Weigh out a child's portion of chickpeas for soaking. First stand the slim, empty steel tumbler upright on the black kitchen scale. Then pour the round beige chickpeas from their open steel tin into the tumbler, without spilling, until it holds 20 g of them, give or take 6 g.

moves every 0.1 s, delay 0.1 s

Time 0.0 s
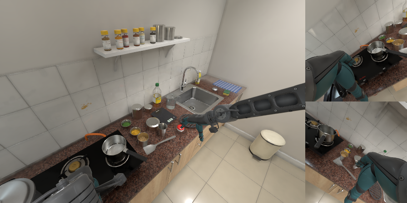C536 R553628355501600499433501574096t515488623i521606624m504606625r487607622e608517285 L453613286500600500568500427096t515512623i521394624m504394625r487393622e405572203 E458536

hold
B500498499
B500494498
B500489496
B500483493
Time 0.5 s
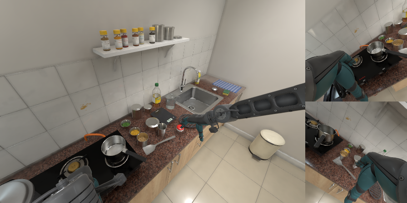C536 R553628355501600499433501574096t515488623i521606624m504606625r487607622e607517285 L453613286500600500568500427096t515512623i521394624m504394625r487393622e404572203 E458536

B499477491
B499470489
B500465487
B501460484
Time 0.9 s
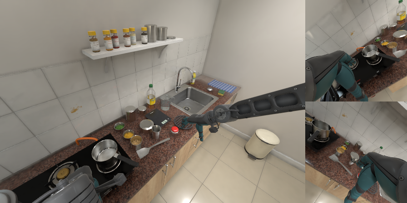C536 R553628355501600499433501574096t515488623i521606624m504606625r487607622e608517285 L453613286500600500568500427096t515512623i521394624m504394625r487393622e405572204 E458536

B501455482
B501450481
B502445480
B503441478
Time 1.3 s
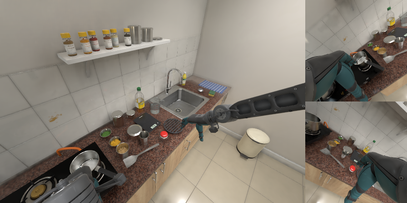C536 R553628355501600499433501574096t515488623i521606624m504606625r487607622e605517284 L453613286500600500568500427096t515512623i521394624m504394625r487393622e403572200 E458536

B504438476
B506434475
B507431474
B508429473
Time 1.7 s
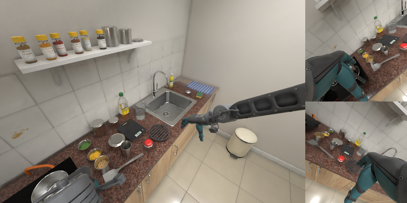C536 R553628355500600499433501574096t515488623i521606624m504606625r487607622e608517285 L453613286500600500568500427096t515512623i521394624m504394625r487393622e405572203 E458536

B510427472
B513426472
B514425471
B515424471
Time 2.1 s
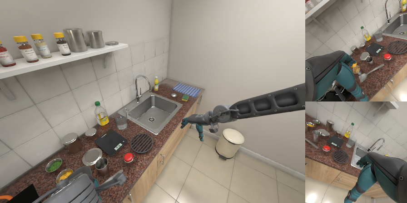C536 R553628355500600499433501574096t515488623i521606624m504606625r487607622e608517285 L453613286500600500568500427096t515512623i521394624m504394625r487393622e405572203 E458536

B517424471
B519425471
B520427471
B521429472
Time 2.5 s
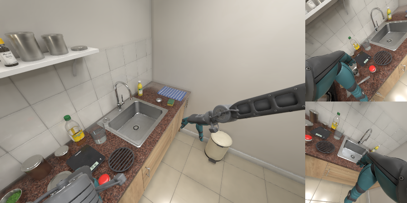C536 R553628355501600499433501574096t515488623i521606624m504606625r487607622e608517285 L453613286500600500568500427096t515512623i521394624m504394625r487393622e405572203 E458536

B522431473
B522434474
B522437475
B523441476
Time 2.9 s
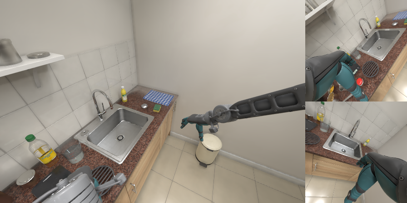C536 R553628355501600499433501574096t515488623i521606624m504606625r487607622e608517285 L453613286500600500568500427096t515512623i521394624m504394625r487393622e405572203 E458536

B523445477
B521449479
B520453481
B520458482
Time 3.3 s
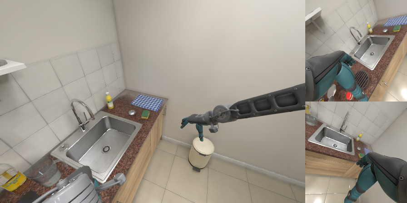C536 R553628355501600499433501574096t515488623i521606624m504606625r487607622e608517285 L453613286500600500568500427096t515512623i521394624m504394625r487393622e405572204 E458536

B518463484
B515468486
B513473489
B512478491
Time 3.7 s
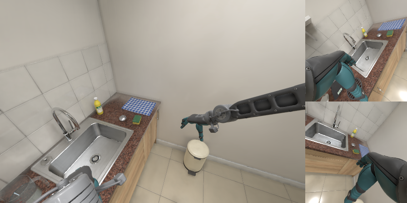C536 R553628355501600499433501574096t515488623i521606624m504606625r487607622e608517285 L453613286500600500568500427096t515512623i521394624m504394625r487393622e405572203 E458536

B509484493
B506489495
B503494497
hold
